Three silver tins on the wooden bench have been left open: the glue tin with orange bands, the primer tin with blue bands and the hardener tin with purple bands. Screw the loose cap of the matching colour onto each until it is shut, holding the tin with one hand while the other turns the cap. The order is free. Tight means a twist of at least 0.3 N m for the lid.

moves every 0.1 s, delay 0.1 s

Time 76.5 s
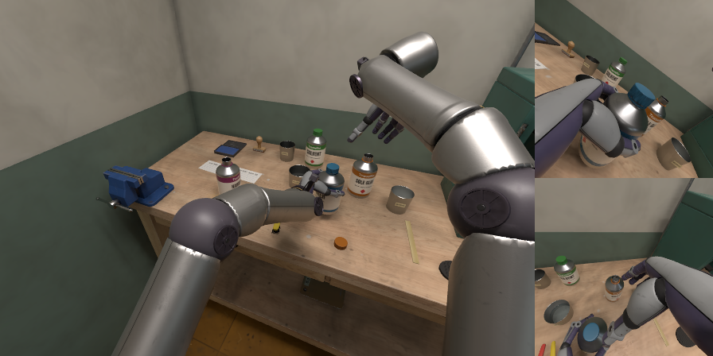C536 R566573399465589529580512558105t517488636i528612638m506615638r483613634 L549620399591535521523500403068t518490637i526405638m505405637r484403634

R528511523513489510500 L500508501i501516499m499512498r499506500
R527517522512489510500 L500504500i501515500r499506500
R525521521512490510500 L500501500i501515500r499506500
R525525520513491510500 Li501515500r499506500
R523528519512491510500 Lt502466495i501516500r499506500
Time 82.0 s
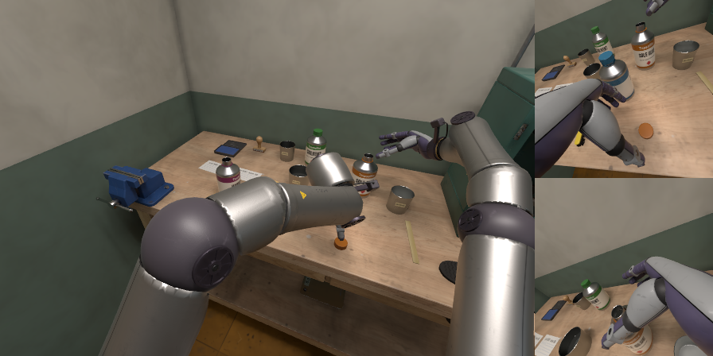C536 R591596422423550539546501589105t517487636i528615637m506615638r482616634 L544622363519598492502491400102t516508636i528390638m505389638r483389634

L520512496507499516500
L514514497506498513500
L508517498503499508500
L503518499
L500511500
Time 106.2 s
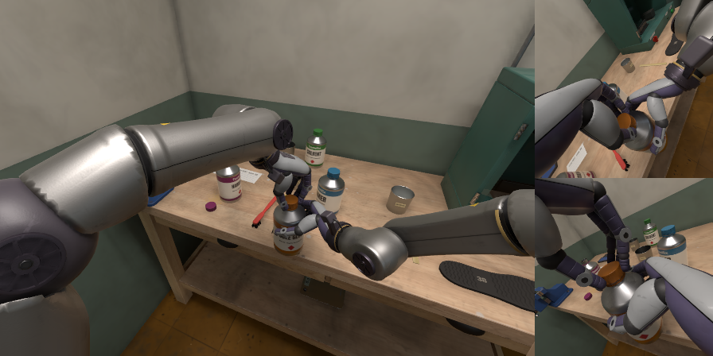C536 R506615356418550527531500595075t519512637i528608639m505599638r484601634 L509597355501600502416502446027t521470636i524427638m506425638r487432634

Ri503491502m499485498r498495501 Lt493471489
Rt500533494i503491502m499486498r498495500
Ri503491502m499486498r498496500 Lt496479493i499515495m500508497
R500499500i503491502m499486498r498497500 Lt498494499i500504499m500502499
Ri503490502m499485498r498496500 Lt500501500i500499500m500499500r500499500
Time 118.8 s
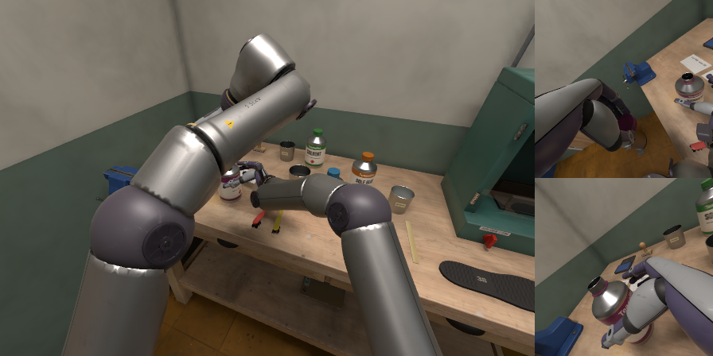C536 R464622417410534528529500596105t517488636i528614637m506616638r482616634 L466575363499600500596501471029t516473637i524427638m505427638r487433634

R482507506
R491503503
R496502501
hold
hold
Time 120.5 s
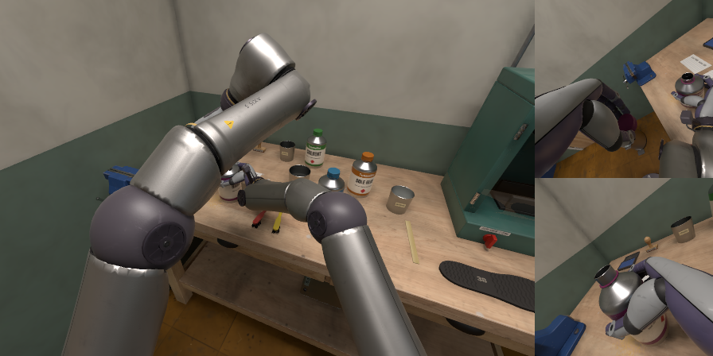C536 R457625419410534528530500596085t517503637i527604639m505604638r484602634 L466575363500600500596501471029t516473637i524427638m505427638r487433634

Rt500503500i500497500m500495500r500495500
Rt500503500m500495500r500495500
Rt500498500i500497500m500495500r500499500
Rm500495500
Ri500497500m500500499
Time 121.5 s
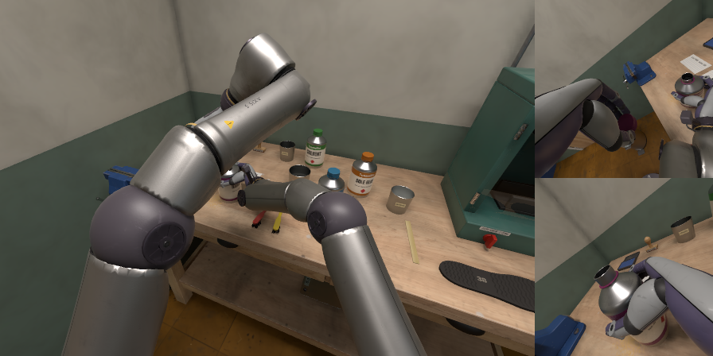C536 R457625419410534528530500596078t517502637i527596638m506597638r484598634 L466575363500600500596501471029t516473637i524427638m506427638r487433634

Ri500502500
Rt500513500i500495500m500496499r500498500
Rt501527499i499487499m500491499r500496500
Rt502536496i499481498m500489498r500494500
Rt502532497r500493500
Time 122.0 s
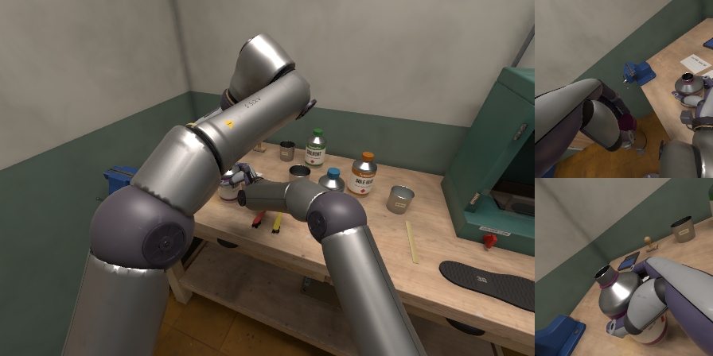C536 R457625419410534528530500596072t517506637i526594638m505595638r484597634 L466575363500600500596501471029t516473637i524427638m505427638r487433634

R501493500t502534495i498479498m500485498 L501503503
R502481500r500493500 L502509509
R512475495500503500500 L503515515
R529481485500508499500t501533496 L503518518
R542489478500511499500 L504517517
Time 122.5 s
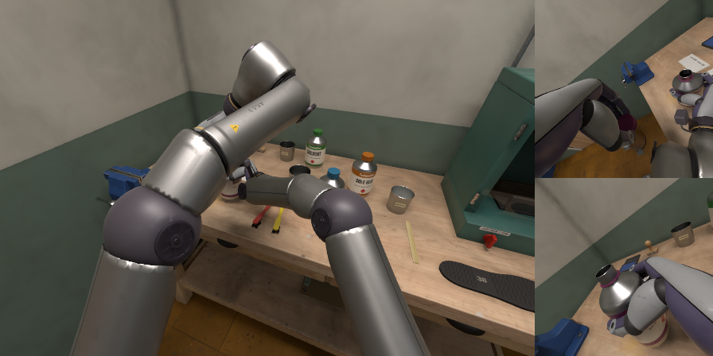C536 R461617418411534531533500594068t517508636i526592638m505594638r484596634 L467579367500600500596500471029t516473637i524427638m505427638r487433634

R546496474499512500500 L503513513500500499500
R541499467499513500500 L502509508
R528499457500513500500 L501504504500500500500
R508499450500513499500
R489500449500513499500
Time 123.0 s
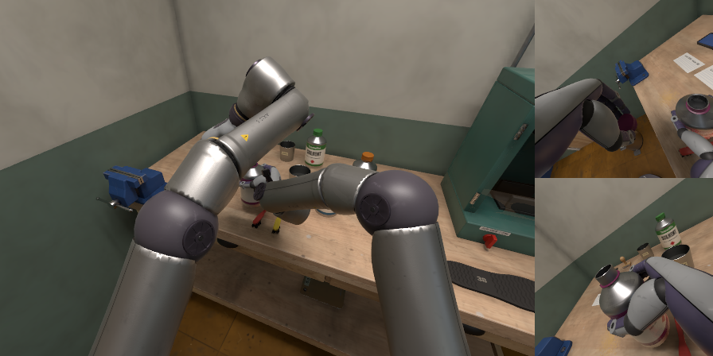C536 R481615400421534551555500584068t517508637i526592638m505593638r484596634 L468584373500600500596500471029t516473637i524427638m505427638r487433634

R476501450499513499500
R471501458499512500500
R471500464500510500500
R477500475500507499500
R486500486500504500500
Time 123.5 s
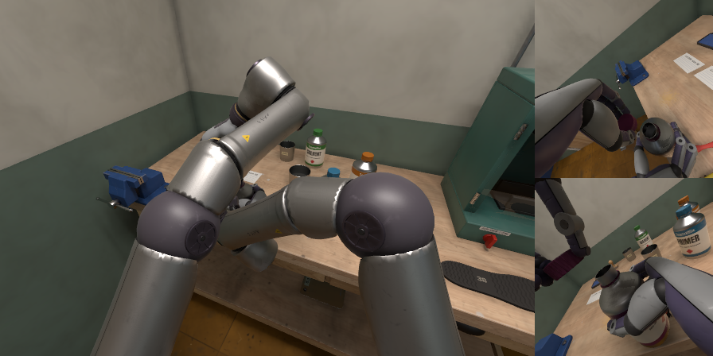C536 R469616378435534567572500570068t517508637i526592638m506593638r484596634 L468584373500600500596500471029t516473637i524427638m506427638r487433634

R493500493
hold
R499500500
hold
hold
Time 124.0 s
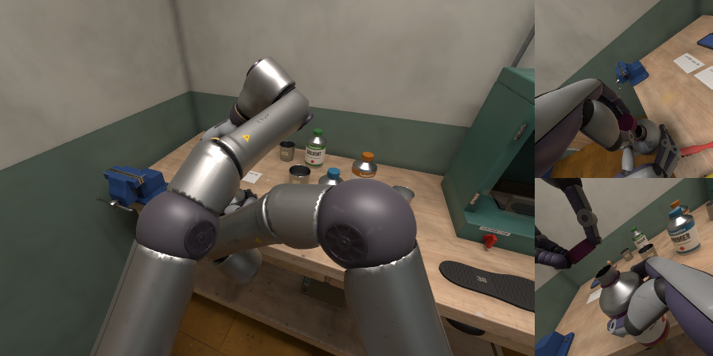C536 R466616375436534569573500568068t517508637i526592638m506593638r484596634 L468584373500600500596500471029t516473637i524427638m505427638r487433634

hold
L502508498
L503517497
L502517497
L501512498
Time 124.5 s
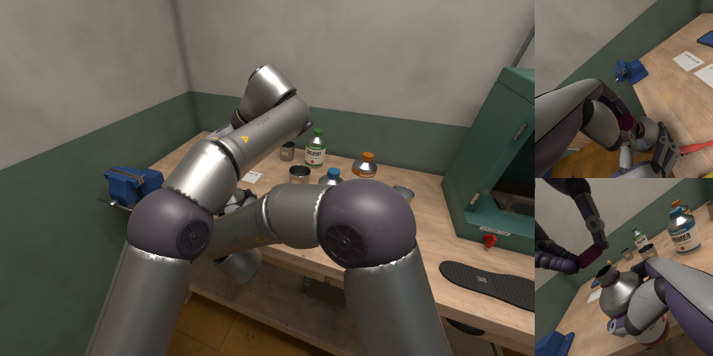C536 R466616375436534569573500568068t517508637i526592638m505593638r484596634 L468588372500600500596500470029t516473637i524427638m505427638r487433634

L500506499
L500502500500501500500
hold
hold
hold
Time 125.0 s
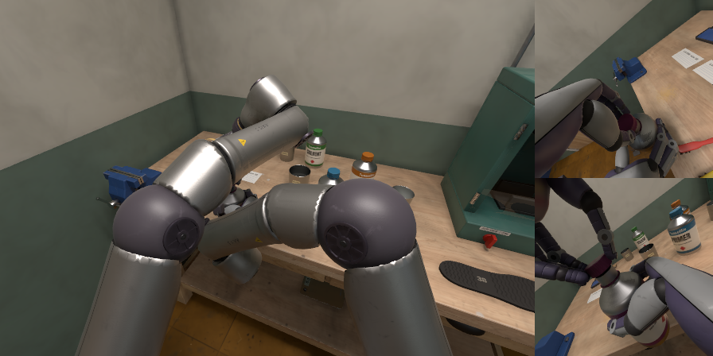C536 R466616375436534569573500568068t517508637i526592638m506593638r484596634 L469592372500600500595500470029t516473637i524427638m505427638r487433634

hold
L499502501
L499503501
hold
L500502500
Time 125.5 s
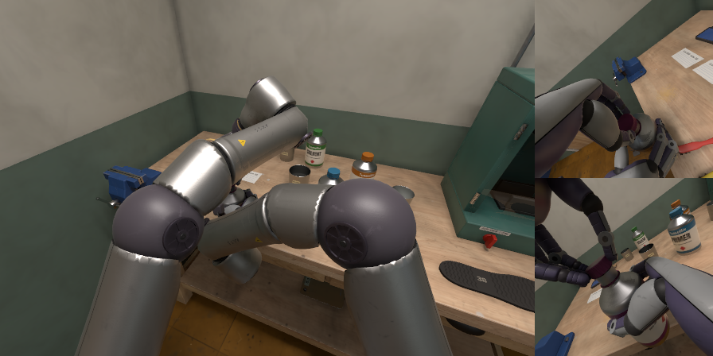C536 R466616375436534569573500568068t517508637i526592638m506593638r484596634 L468592372500600500595500470029t516473637i524427638m505427638r487433634

Ri499481498 L500503500
L500504500
L500505500
L500505500
L500504500
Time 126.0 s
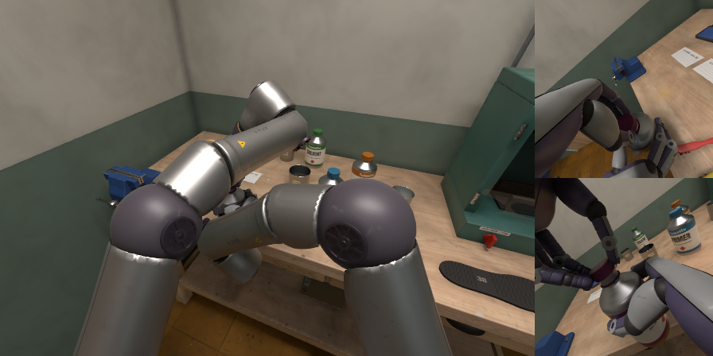C536 R466616375436534569573500568068t517508637i526592638m505593638r484596634 L469594372500600500595500470029t516473637i524427638m506427638r487433634

L500504500
L500505500
hold
R500499500 L500499500
hold
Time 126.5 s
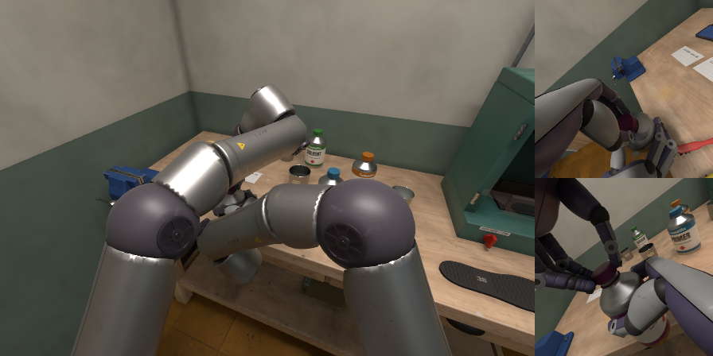C536 R466616375436534569573500568068t516508636i526592638m506594638r484596634 L468596372500600500595500470029t516473637i524427638m506427638r487433634

hold
hold
hold
hold
L501500500500513499500
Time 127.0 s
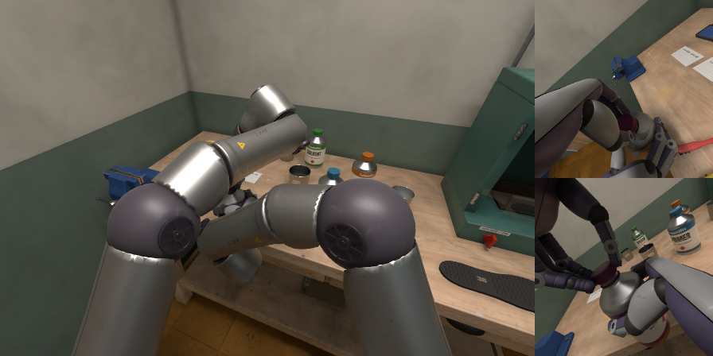C536 R466616375436534569573500568068t516508636i526592638m505594638r484596634 L468595372500600500595500470029t516473637i524427638m505427638r487433634

L501500500499527499500
L500500499499539500500
L501501500500547499500
L500500499500550498500
L501500499500550499500
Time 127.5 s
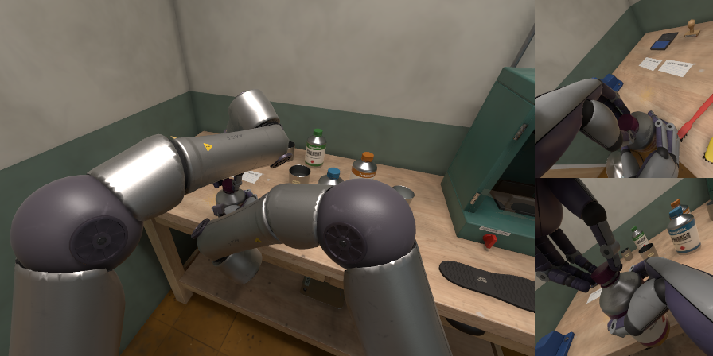C536 R466616375436534569573500568068t516508636i526592638m505594638r484596634 L469595372499600499558500419029t517473637i524427638m505427638r487433634

L501500499500548499500
L500500500499546499500
L499500500500542499500
L500500500500539499500
L499500500499537499500
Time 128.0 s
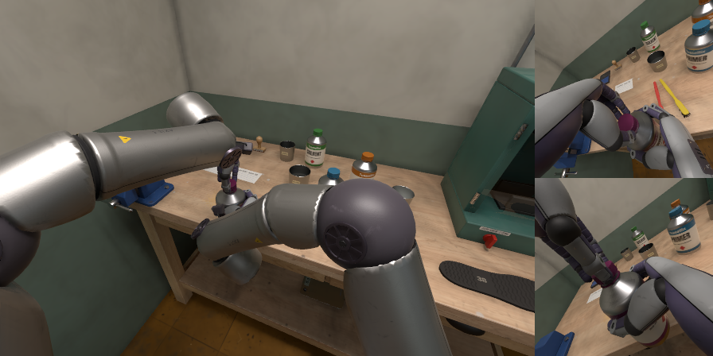C536 R466616375436534569573500568068t516508636i526592638m505593638r484596634 L469595372498600500477500403029t517473637i524427638m505428638r487433634

L500501500499538499500
L500500500499539499500
L500500500499539499500
L500500500499539499500
L500500500499536500500
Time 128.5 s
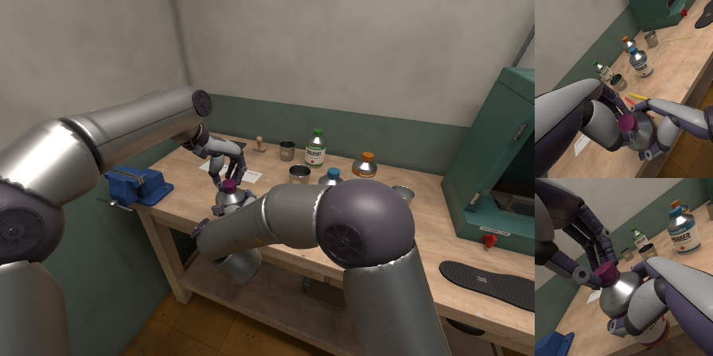C536 R466616375436534569573500568068t516508637i526592638m505593638r484596634 L469595372499600501423500437029t517473637i524427638m505428638r487433634

L500501500499530500500
L500501500499521500500
L500500500499510500500t499482496i499511497
hold
hold
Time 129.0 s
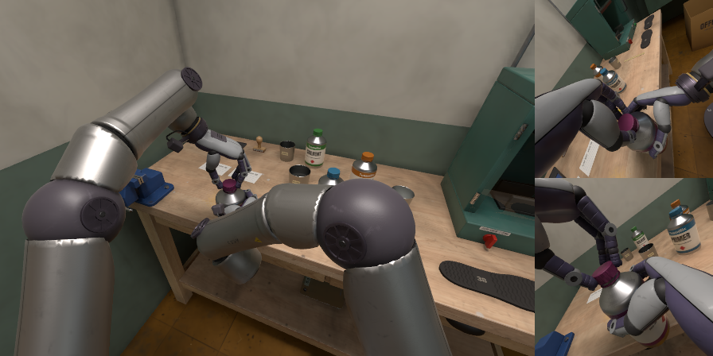C536 R466616375436534569573500568068t517508637i526592638m506593638r484596634 L469595372499600501402499478029t517473637i524427638m505428638r487433634

Lt500486497i499509498m500506498
Lt500495499i500503499m500502499
Lt500501500i500499500m500499500
Ri499482498r500494499 L500501500500499500500t500501500i500499500m500499500r500498500
L501502499500492500500t500502500i500498500m500498500r500497500
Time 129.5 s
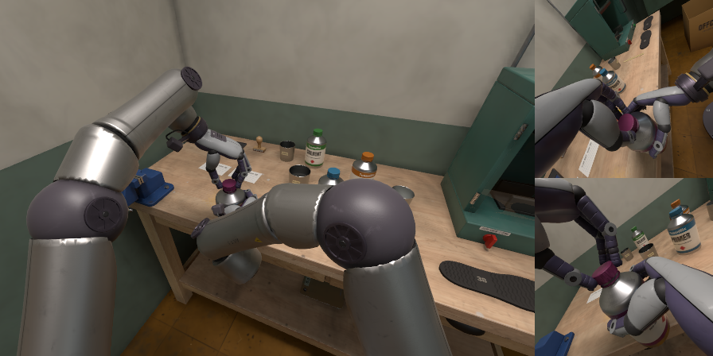C536 R466616375436534569573500568068t517508637i526592638m506593638r484596634 L469596372499600501402499478032t517475637i525426638m506426638r487433634

L501502497500485500500t500502500i500498500m500498500r500496500
L501502498500478500500t500504500i501495500m500494500r499494500
L501501500500472500500t500506500i501492500m500492500r499487500
L501499500501466500500t500504500m500493500r499489500
Ri500482498r500493500 L500499500501461500500r499491500
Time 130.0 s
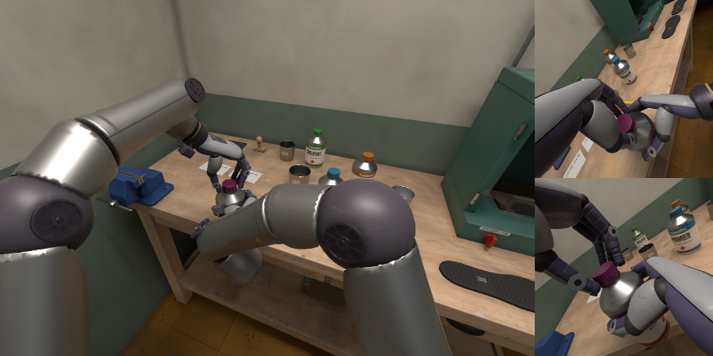C536 R466616375436534569573500568068t517508637i526592638m505593638r484596633 L469597371499600499414499448042t517479637i525421638m506421638r486425634

Ri500482498r500493500 L500499500501461500500i500499500
Ri500482498r500493500 L501499501501462500500
Ri500482498r500493500 L501499501502464500500t500499500
Ri500482498r500494500 L501499501502464501500
Ri500482498r500494500 L501499501501463501500
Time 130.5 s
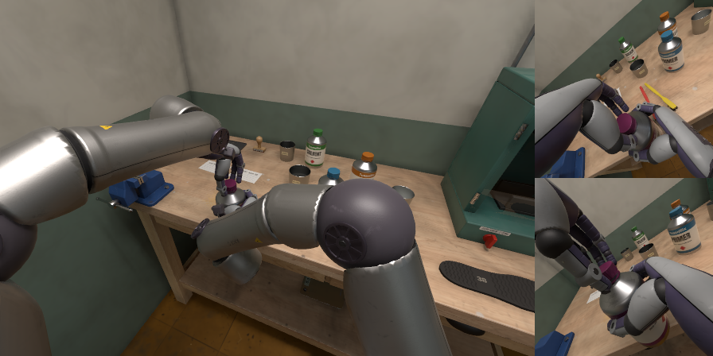C536 R466616375436534569573500568068t517508637i526592638m505593638r484596634 L469597372500600499470500405048t517481637i525417638m506417638r485416634

Ri500482498r499494500 L501500501501460500500
Ri500482498m500486497r499494499 L500500501501455500500
Ri500482498r499494499 L499500502501451501500
Ri500482498r499494499 L499500502501449501500
Ri500482498r499493500 L499500501501451501500
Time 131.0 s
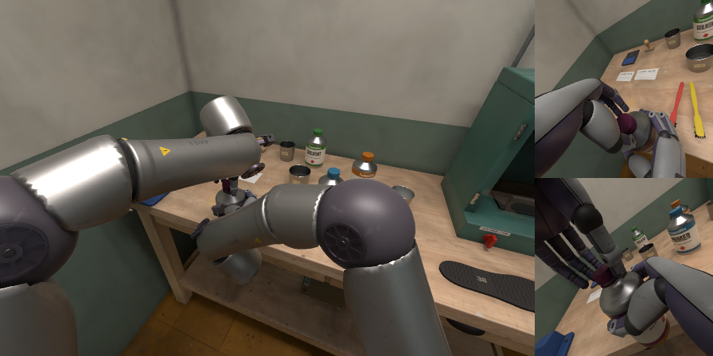C536 R466616375436534569573500568068t517508637i526592638m505593638r484596633 L469596372501600501556500417047t517480637i525417638m506417638r485416634

Ri500482498r499493500 L499500500500460501500
Ri500482498r499493500 L499500500499469501500
Ri500482498r499493500 L499500500499476501500
Ri500482498r499493500 L500501500500483501500
Ri500482498r499493500 L500501500500491501500
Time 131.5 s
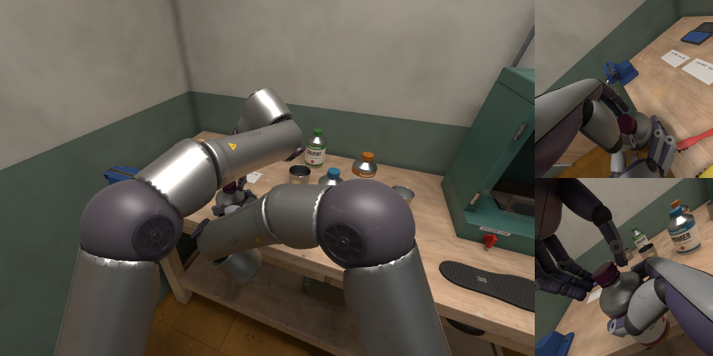C536 R466616375436534569573500568068t517508637i526592638m506593638r484596633 L469596372500600502593500462047t517480637i525417638m506417638r485416634

Ri500482498r499494500
Ri500482498r499494500
Ri500482498r499494500
Ri500482498r499494500 Lt500496500i500504500m500504500r500504500
Ri500482498r499494499 Lt500494500i500505500m500506500r500506500
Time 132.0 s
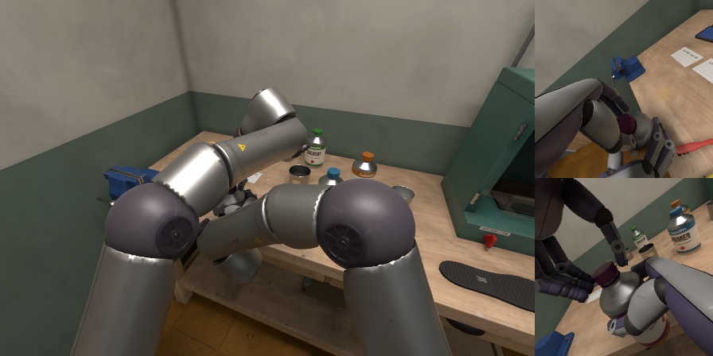C536 R466616375436534569573500568068t517508637i526592638m506593638r484596634 L469597372499600501595501470047t517480637i525417638m506417638r485416634

Ri500482498r499494499 Li500505500
Ri500482498r499494499 Lt500495500i499505500m500506500r501506500
Ri500482498r499493500 Lt500495500i500505500m500506500r501506500
Ri500482498r499493500 Lt500500499i499505500m500506500r501506500
Ri500482498r499493500 Lt500501500i499505500m500500499r501506500
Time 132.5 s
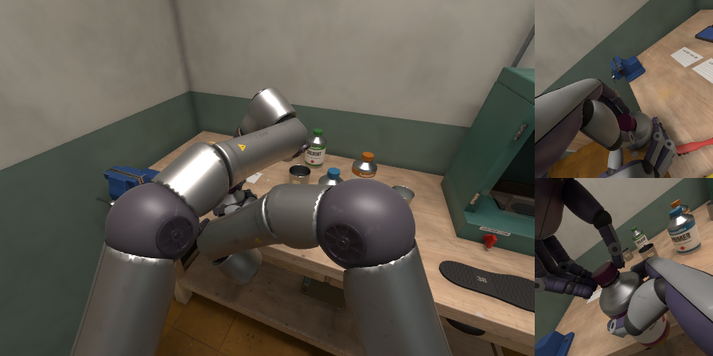C536 R466616375436534569573500568068t517508637i526592638m505593638r484596633 L469596372499600501595501470033t517474637i525425638m506425639r486426634

Ri500482498r499493500 Li499506500r501506500
Ri500482498r499493500 Lt500492499i500503499m500504499
Ri500482498r499493500 Lt501479495i499509497m500508498
Ri500482498r499494500 L500500500500502500500t502478494m500508498
Ri500482498r499494500 L500500500500513500500t502477493i499512496m500508497
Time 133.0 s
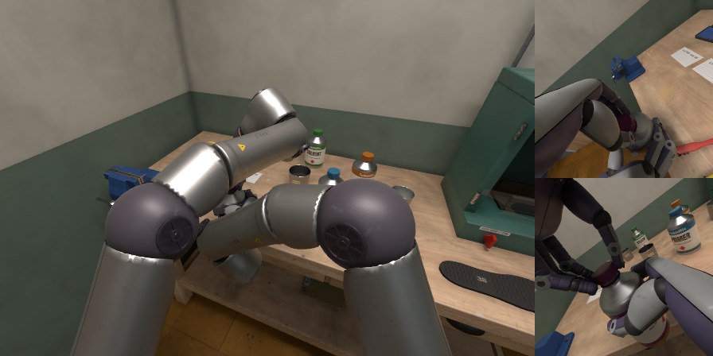C536 R466616375436534569573500568068t517508637i526592638m506593638r484596634 L469597372499600501595501470030t517473637i524428638m506426638r487433634

Ri500482498r499494500 L500500500500527500500t502477493i499513496m500509497
Ri500482498r499494500 L501499500500539500500t501476493i499515496m500510497
Ri500482498r499494500 L501500499499547500500t501473491i499516495m500511496
Ri500482499r499494499 L501500499499551500500t502469490i499518494m500512496
Ri500482499r499494499 L501500499500551500500t502468488i499519493m500512495
